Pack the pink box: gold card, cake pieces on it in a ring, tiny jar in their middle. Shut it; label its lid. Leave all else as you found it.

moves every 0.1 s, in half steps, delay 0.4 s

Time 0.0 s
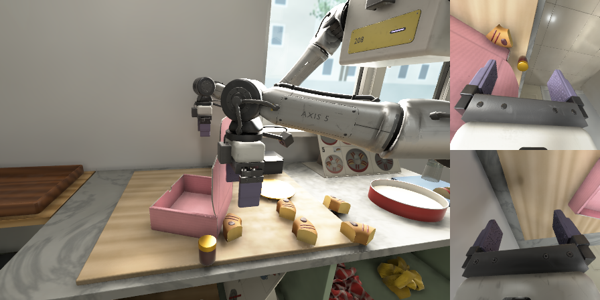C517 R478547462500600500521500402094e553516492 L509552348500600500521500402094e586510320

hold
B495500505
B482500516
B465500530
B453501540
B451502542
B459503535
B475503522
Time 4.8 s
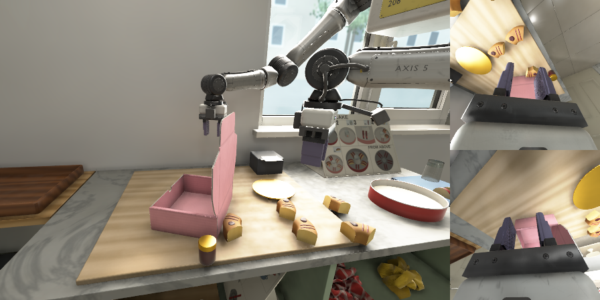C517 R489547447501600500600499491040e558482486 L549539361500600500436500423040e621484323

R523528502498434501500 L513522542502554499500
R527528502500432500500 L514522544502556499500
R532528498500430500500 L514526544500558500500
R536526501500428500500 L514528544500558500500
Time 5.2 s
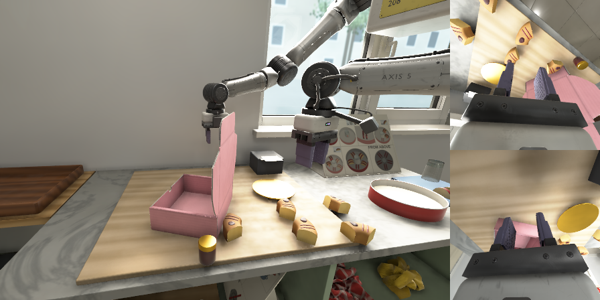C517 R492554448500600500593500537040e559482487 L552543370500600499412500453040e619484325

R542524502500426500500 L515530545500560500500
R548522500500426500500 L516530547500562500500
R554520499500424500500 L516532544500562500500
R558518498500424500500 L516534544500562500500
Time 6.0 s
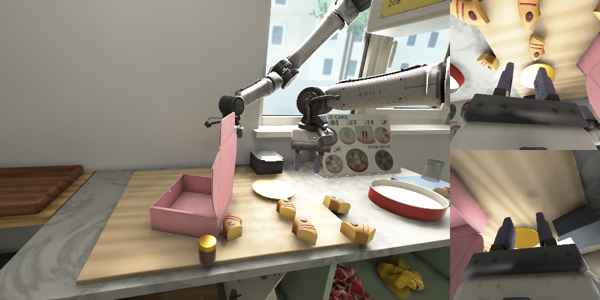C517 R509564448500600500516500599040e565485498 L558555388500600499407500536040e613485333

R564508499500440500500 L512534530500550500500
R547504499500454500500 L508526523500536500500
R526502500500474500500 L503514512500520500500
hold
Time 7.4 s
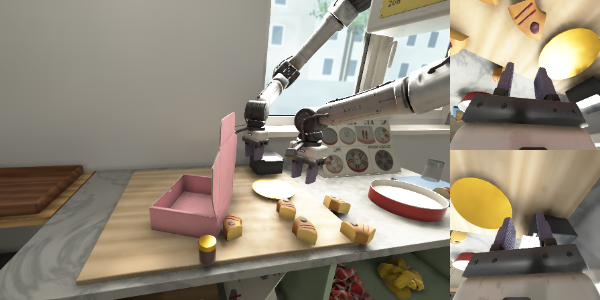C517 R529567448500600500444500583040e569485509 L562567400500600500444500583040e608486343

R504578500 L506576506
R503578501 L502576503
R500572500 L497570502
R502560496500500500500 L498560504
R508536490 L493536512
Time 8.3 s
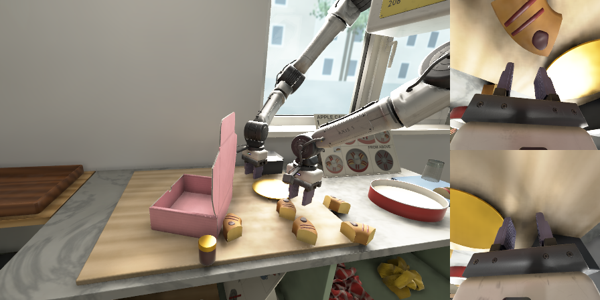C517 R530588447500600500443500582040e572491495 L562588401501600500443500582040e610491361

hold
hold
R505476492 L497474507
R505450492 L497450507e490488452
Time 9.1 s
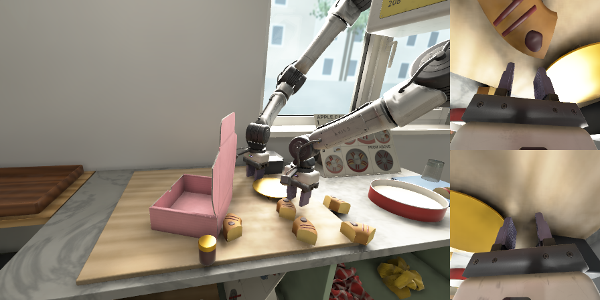C517 R532585446500600501443499582037e572490498 L561585402500600499443501582038e609490358

R531418449e499494513 L523416466503502501500
R542416435496502498500 L534416452
R546416423 L537416439
R541418419497502499500 L533416433503504501500
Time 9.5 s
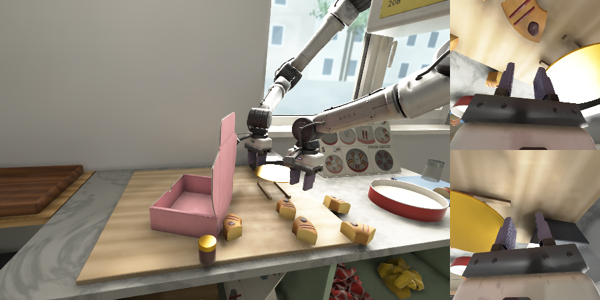C517 R533569443499600501443499582037e570487506 L562570400500600499443501582037e608486344

R533418415499502498500 L524416430
R529420412 L519418426
R523422409 L514420422
R522422408497502499500 L511422421
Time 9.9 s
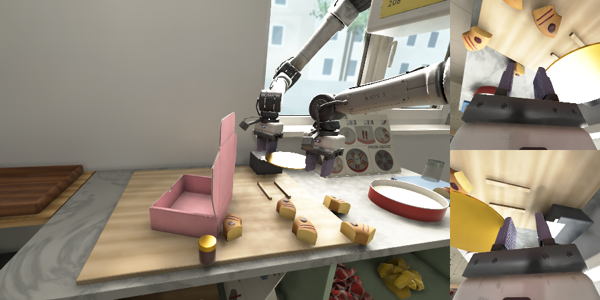C517 R540553431499600501443499582037e569486504 L570553387500600499443501582037e613480324

R516424407e485502424 L509424421502504499500
R515424405 L505424419
R512426404 L504424417
R512426404497502499500 L502424418
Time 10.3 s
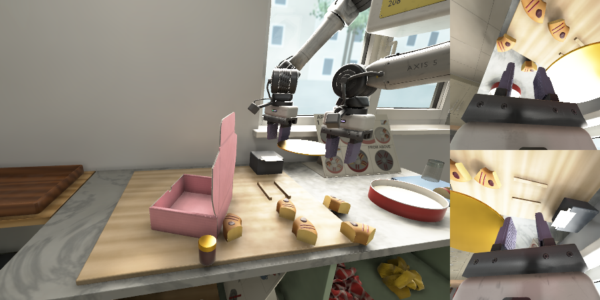C517 R544538414500600501444499583037e564486493 L573538371500600499444501583037e620470307

R512426407 L503426420
R512426404 L504426417
R512426404e481466408 L505428419503504501500
R512430411e468446416 L504432424
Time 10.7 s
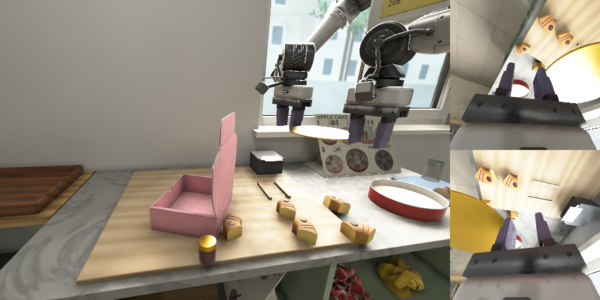C517 R546523397499600501445499583037e561485476 L574523353500600499445501583037e627458294

R511444429e466444436 L503444441
R509460447497502499500e478458455 L501460461
R508478471 L502478485501502502500
hold
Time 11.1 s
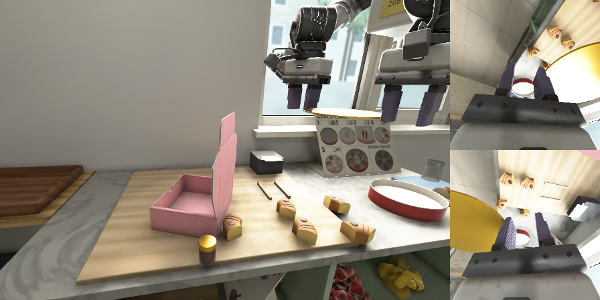C517 R548509379500600501445499584037e556477459 L576509335501600499446501584037e637446284

hold
hold
R505498492
Re518518491
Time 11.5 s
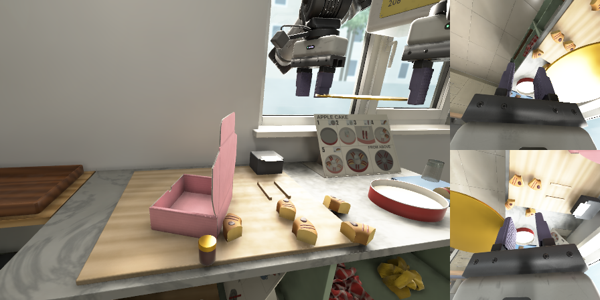C517 R548504373499600501446499584037e553472453 L576504329500600499446501584037e640442282

Re535534487
Re547540484
Re547538481
hold
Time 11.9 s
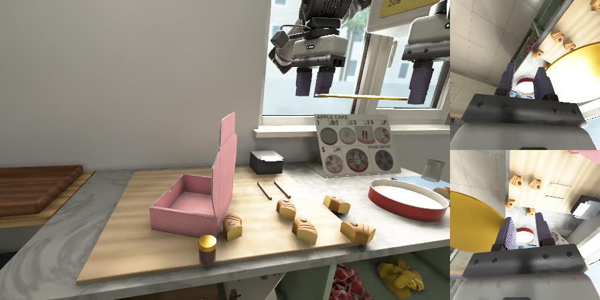C517 R548504373499600501446499584037e554473453 L576504329500600499446501584037e640442282

Re518514491
hold
hold
hold
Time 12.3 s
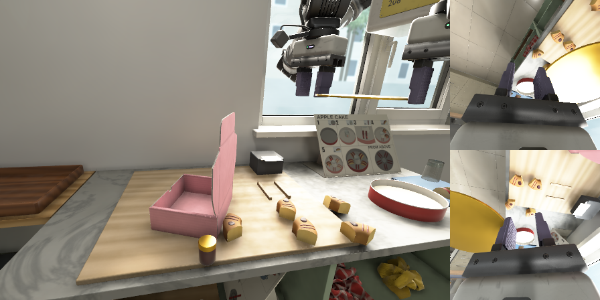C517 R548504373500600501446499584037e562480450 L576504329501600499446501584037e640442282

hold
B504499497
B511498492
B521497484
B531496476
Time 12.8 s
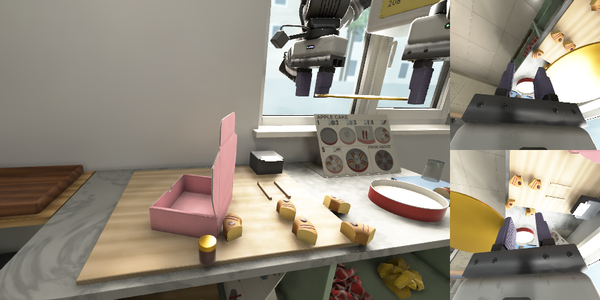C517 R548504373499600501446499584037e562480450 L576504329500600499446501584037e640442282

B541495468
B550495461
B557496456
B563497452
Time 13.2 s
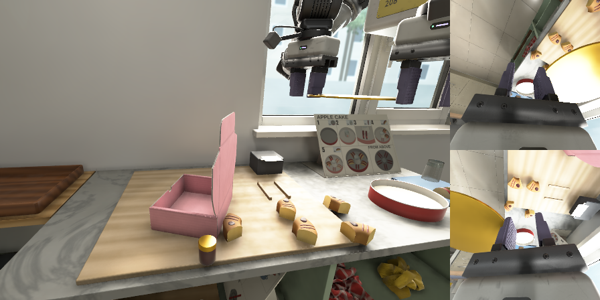C517 R541504375500600501449499586037e556480452 L568504330500600499448501586037e627442281

B568498448
B571501446
B572504445
B571507445
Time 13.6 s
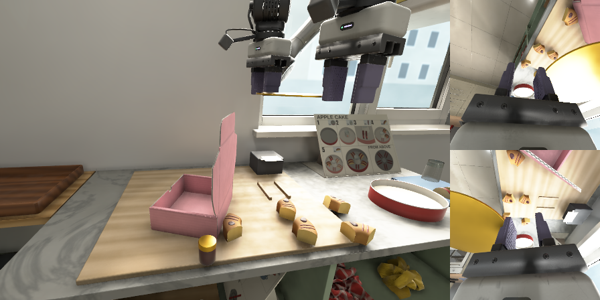C517 R515504383499600501459499591037e538480458 L537504335500600499458501591037e587442279

B569509447
B565511450
B559513454
B552513458
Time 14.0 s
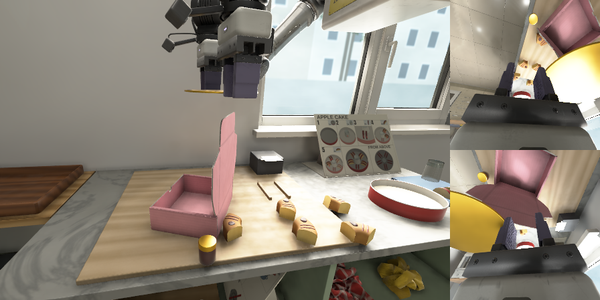C517 R482504394500600501473499596037e516480464 L495504344500600499473501596037e537442280

B543512465
B534511471
B525509479
B516506487
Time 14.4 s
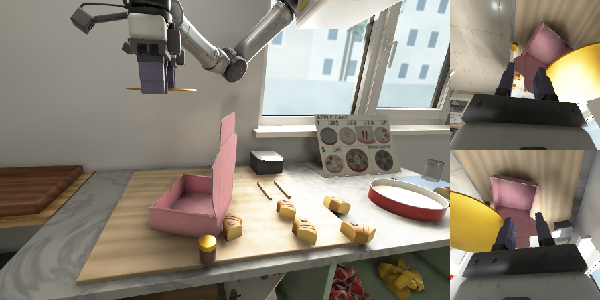C517 R454504405500600501487499599037e498480469 L460504353500600499487501599037e494442284

R505498492497500499500
hold
R505498492
hold
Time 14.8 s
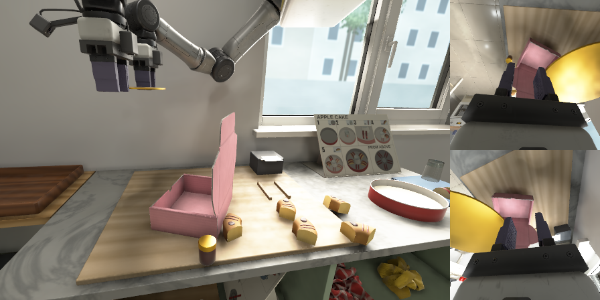C517 R440504411500600501495499600037e490480471 L443504359500600499494501600037e475442287

hold
hold
R505502492 L504502507
R513522491497502499500e503502512 L512522507503504501500
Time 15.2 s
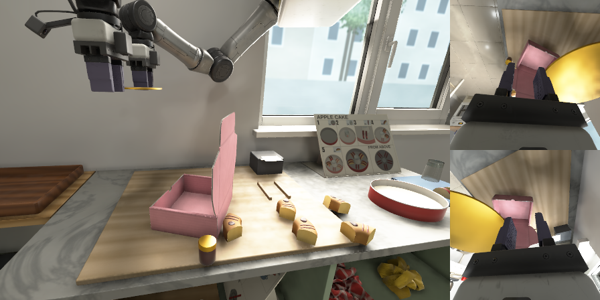C517 R440504411500600501495499600037e490480471 L442504359500600499495501600037e475442287

R528550492497504499500e504502528 L520550506503508501500
R543576494498508501500e519514533 L531576508503510501500
R555590493498510501500e538532523 L539592508503512501500
R565596494497512499500 L546596509502512499500
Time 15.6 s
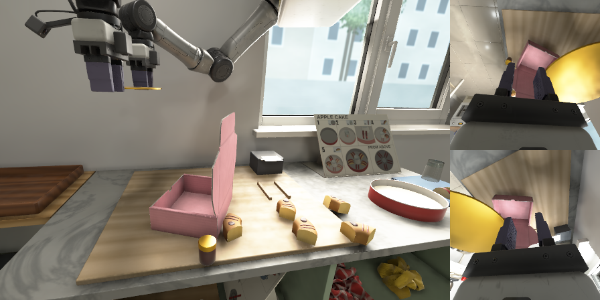C517 R440504411500600501495499600037e491480472 L442505359500600499495501600037e475443287

R569592493497512499500 L551594510502512499500
R573588496498512501500 L555588512503514501500
R577586498497512502500 L561586513503514501500
R581584500496512500500 L563582517503514501500
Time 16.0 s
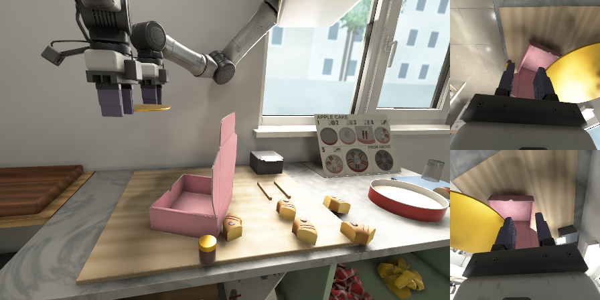C517 R449520411500600501501499600037e497486477 L448521359500600499501501600037e477450288

R582580502497512499500 L565580520502514499500
R582578502498512501500 L563578521502514499500
R579574504498512501500 L563576521503512501500
R566560503498510501500 L553562520504510500500
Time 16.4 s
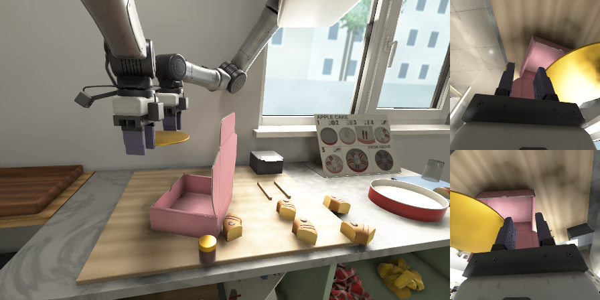C517 R464539412500600501509499600037e510494481 L458539360500600499509501600038e481459290

R548542500496508500500e545516504 L540544517504508500500
R524522497 L520520513502506499500
R507506496498502501500
R497498495
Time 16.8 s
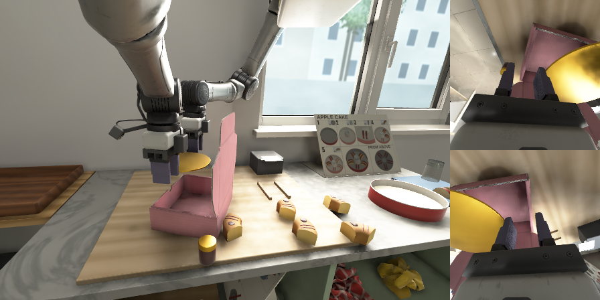C517 R480555414501600501517499599037e522499483 L471555363499600499517501599038e484468295

hold
L505498508
hold
hold
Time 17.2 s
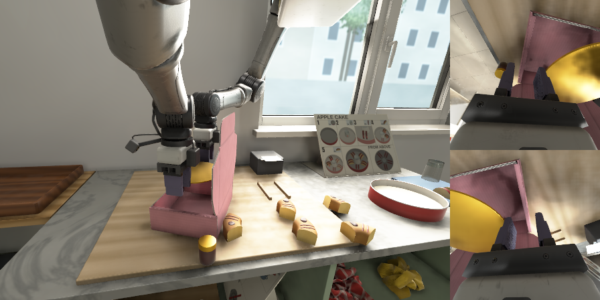C517 R485560415501600501520499598037e526500484 L474560364500600499520501598037e485470296

R502518492 L509520506
R508540490 L515542505
R512556490 L518556505
R511560491 L515558505
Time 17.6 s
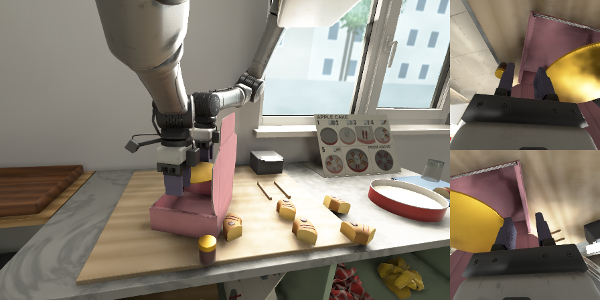C517 R485560415500600501520499598037e526500484 L474560363500600499520501598037e485470296

R503560491 L509562506
R502562492 L507564507
R498560494 L504562509
R498556494 L504556509
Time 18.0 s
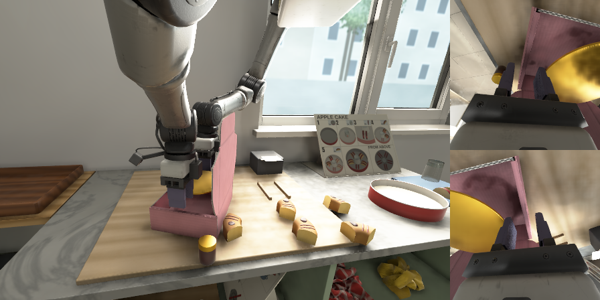C517 R487570414501600501520499598037e527501481 L476570363500600499520501598038e487474300

R497544492 L504544507
R497530492 L504532507
R497522492 L503524508
R498518494497500502496 L503518508503500501496
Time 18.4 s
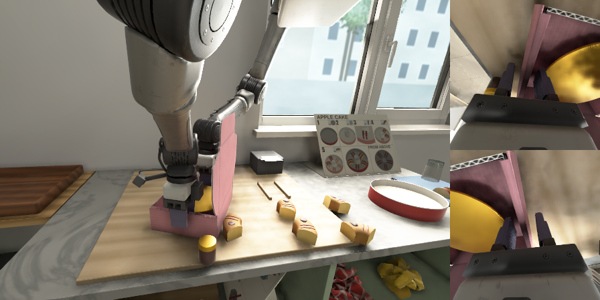C517 R487583414501600501520499598038e527502476 L476583363500600499520501598038e489480306

R501510497 L502510503
R501500502 L503502501
hold
L502500499
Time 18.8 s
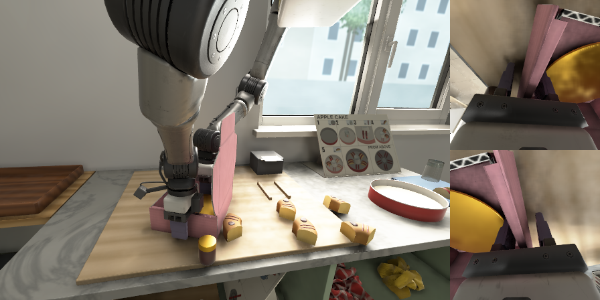C517 R487589414500600501520499598038e527502472 L476589363500600499520501598038e490483309

hold
R501500502502500499475 L501500497500500500475
hold
hold
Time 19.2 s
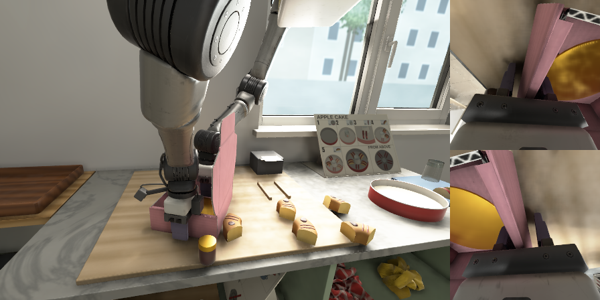C517 R487589414500600500520500598034e528502473 L476589363500600500520500598034e490483309

hold
hold
hold
R499500503500500500500
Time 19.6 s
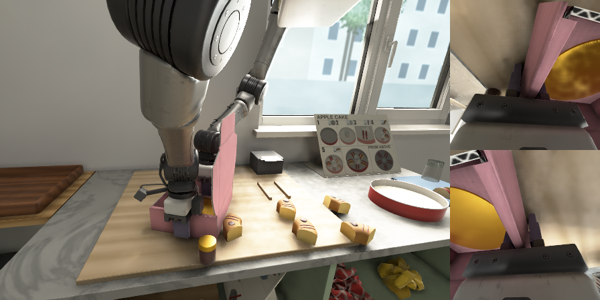C517 R487589414500600500520500598009e527502473 L476589363500600500520500598010e490483309

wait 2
R487500509 L486500504
R474500515 L473500510
R464500518 L462500515
R462500519 L460500516
R468500516 L465500513
R471500514500500500520 L470500512500500500520
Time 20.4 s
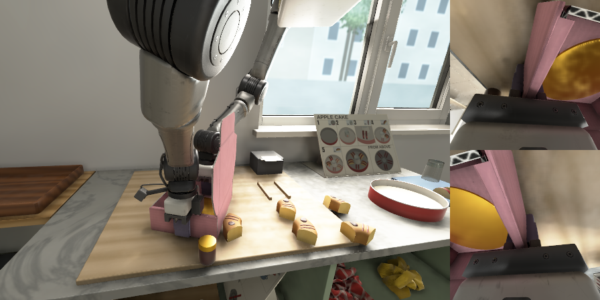C517 R486589415500600500520500598009e526502473 L475589363500600500520500598010e489483310

R480500510 L478500507
R492500505
hold
hold
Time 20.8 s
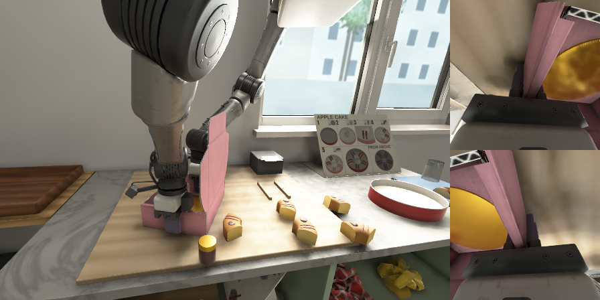C517 R479589418500600500520500598009e522501473 L468589366500600500520500598010e486483314

L501500502
hold
hold
hold
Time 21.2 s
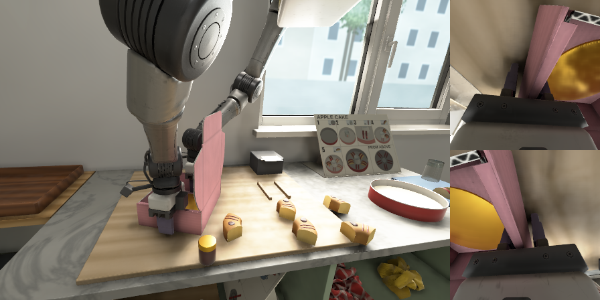C517 R477589419500600500520500598029e522500473 L466589367500600500520500598030e485483315

hold
R502500499
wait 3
R500472500 L500472500
R500444500 L500444500
R499424498 L497424499
R499426498 L499422498500500500533
R492442491500502500500 L503434491500494500500
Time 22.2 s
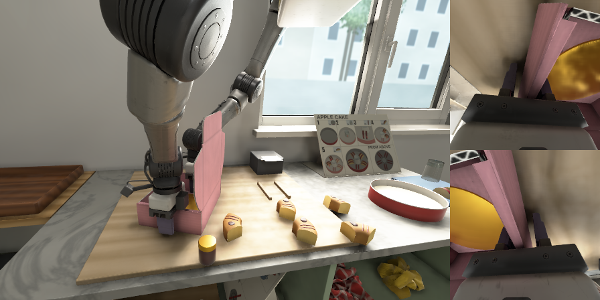C517 R477589419500600500520500598029e522500474 L466589367500600500520500598030e485482314

R483462480500506500500 L507446481500484500500
R470478460500512500500e483500459 L512446464500470500500
R457484444499518498500 L520438449500458500500
R454482439499520498500 L526434441499452498500
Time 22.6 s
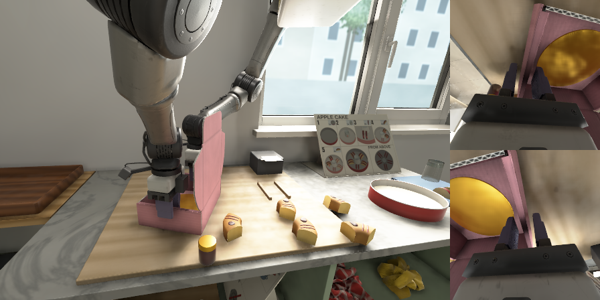C517 R477574419500600500520500598029e522499481 L467574367500600500520500598031e483475305

R455478448500518500500 L530438440499452498500
R461474465501518502500 L537442443500454500500
R469472474500520500500 L543446441500454500500
R475470483500520500500 L548452445500456500500
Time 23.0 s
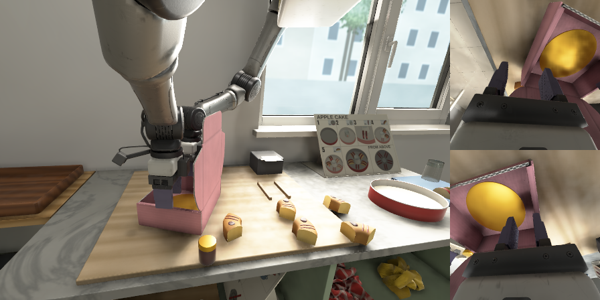C517 R470570410500600499529501596029e517499470 L470562359499600500497500600063e488468292

R477470491500520500500 L550456449500458500500
R479468497500520500500 L556458450500460500500
R481468500500520500500 L562460448500458500500
R481464503500522500500 L575460447500454500500
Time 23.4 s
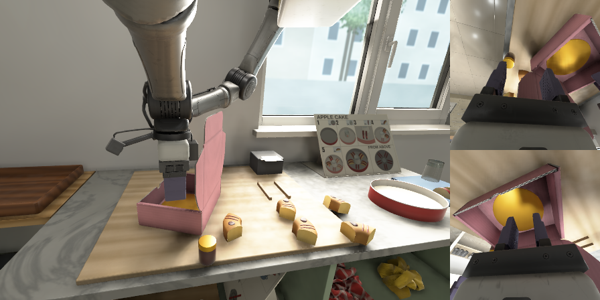C517 R463564403500600499542500591029e513497464 L477550347500600500464500593063e497459279

R478462507502524499500 L589458446500450500500
R477464508502524499500 L597460447499448498500
R477468508500524500500 L596464453501452497500
R479476509501520502500 L578474466502462499500
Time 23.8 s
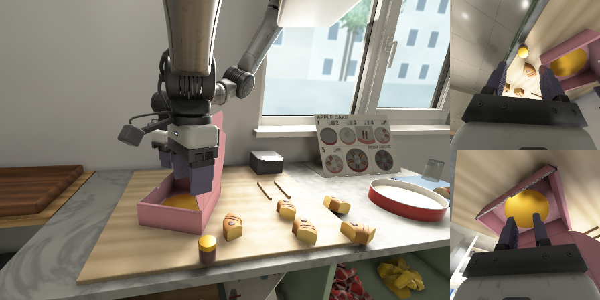C517 R459558402500600499555500584029e511496463 L489541336499600500438500579063e507448269

R484484505501514502500 L556482476500472500500
R492492503500506500500 L528490489500484500500
hold
hold
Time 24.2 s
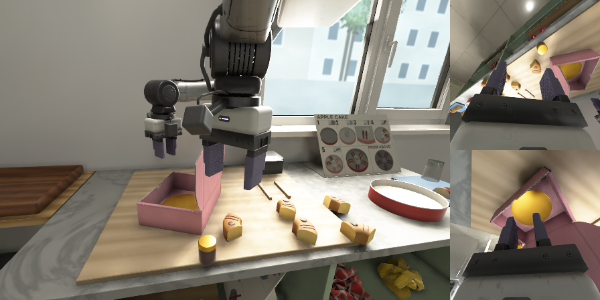C517 R454550404500600500568500573029e509495463 L508533326500600500415500553063e516435262

hold
B500500499
B500500491
B500500477
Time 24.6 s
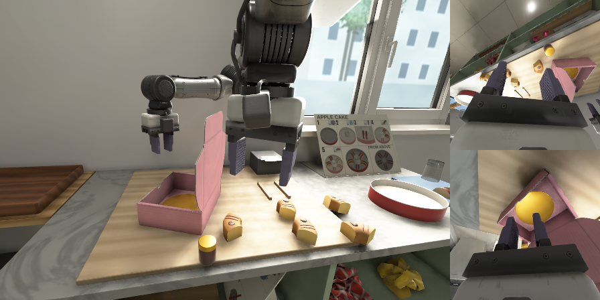C517 R453549404500600500571500570029e509494463 L514531324500600500410500544063e517433261

B501500460
B501500445
B501501434
B501501428
B501500428
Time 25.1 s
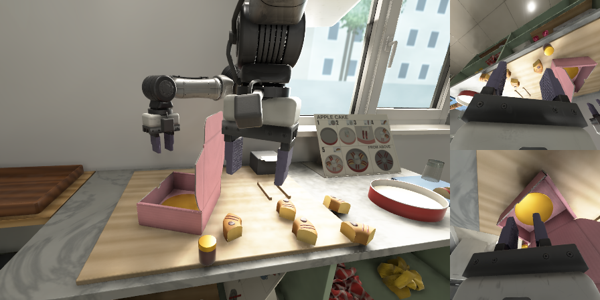C517 R453549408500600500574500567029e512494466 L510531326500600500412500548063e508433264

B501500433
B501501442
L501500497 B501501455
B501500471
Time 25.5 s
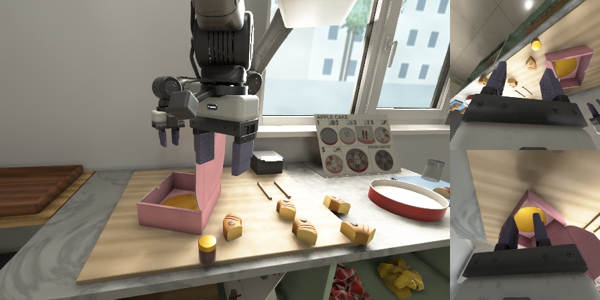C517 R454549427500600500585500552029e524495473 L495531336500600500423500564063e481433276

hold
hold
hold
hold
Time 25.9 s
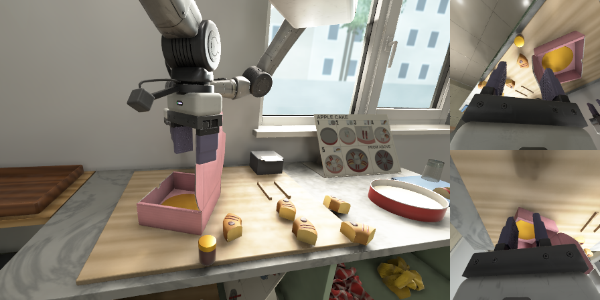C517 R458549443500600500592500538029e533495477 L484531346500600500434500575063e463433287

hold
hold
L527510504500488500500
L559520510500474500500
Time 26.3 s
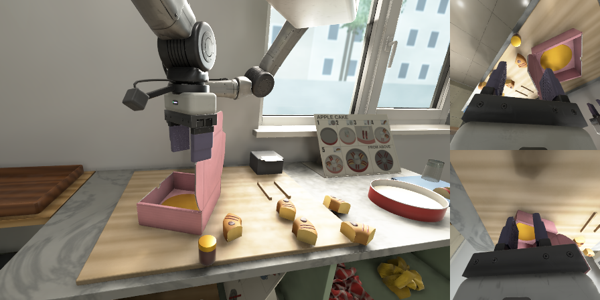C517 R458549444500600500593500537029e533494477 L484531347500600500434500575063e463433287

L595534518500460500500
L611542521500452500500
L619548526500450500500
L619552530500452500500
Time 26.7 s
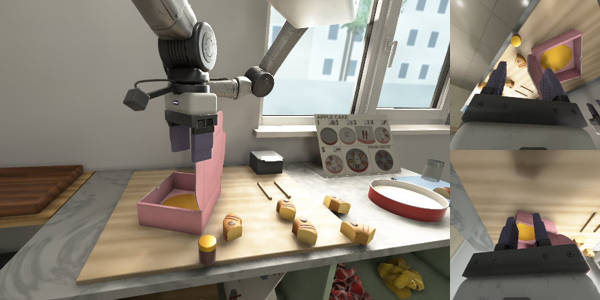C517 R458549444500600500593500537029e533494477 L487533347500600500430500572063e464437288

L617554534502454499500
L615558535503454498500
L613560535504456500500
L611564536507456500500
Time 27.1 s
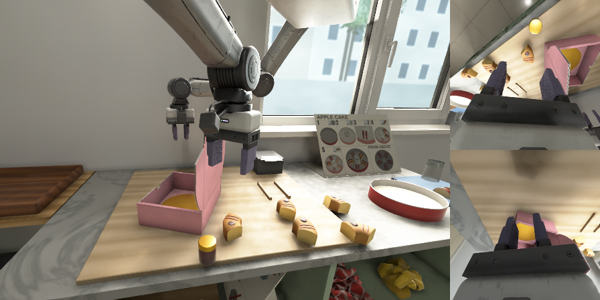C517 R458549444500600500593500537029e533494477 L509541352500600500411500545063e474458291

L606564536507458500500e597566533
L597562533506462498500
L576550525506470498500
L556536517504478500500
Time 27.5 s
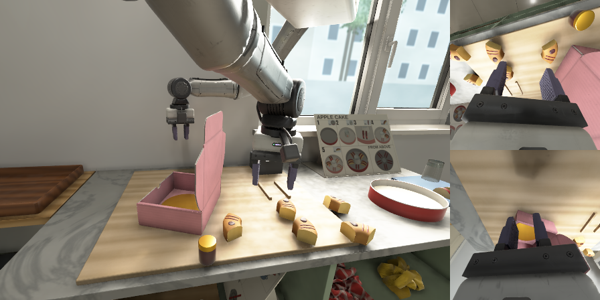C517 R458549444500600500593500537029e533494477 L533554359500600503401499515063e494476297

L528518506502488499500
L509506503
hold
hold
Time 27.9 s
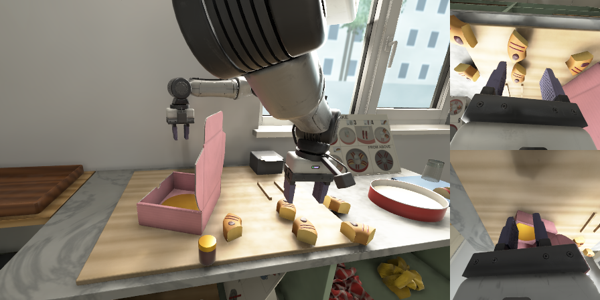C517 R459549444500600500593500537029e533495477 L551565365499600507401500490063e509485302

L497522499
L496546500500500500497
L495562503
L497564502
